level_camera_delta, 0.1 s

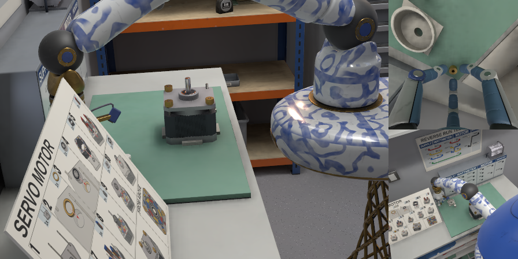R -243 546 929, -2 100 -5, 14 -5 -99, 29, tips 0 -22 147, 20 11 147, -19 11 147. Base. Camera 583, -2 43 90, 100 5 0

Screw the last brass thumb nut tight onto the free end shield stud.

R501507500500500500491t500506500i495497500m505497500 B500500500
